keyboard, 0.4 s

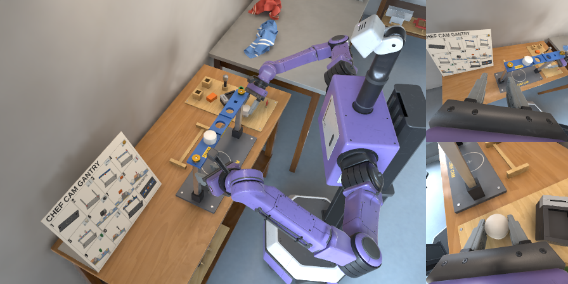R 172 1253 1220, -48 70 -53, -74 0 68, 46. L -8 863 584, -46 64 61, 80 0 61, 42. Camera 1269, 1 78 63, 100 -1 0

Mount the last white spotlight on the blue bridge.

R> a2 r79 s4 x10
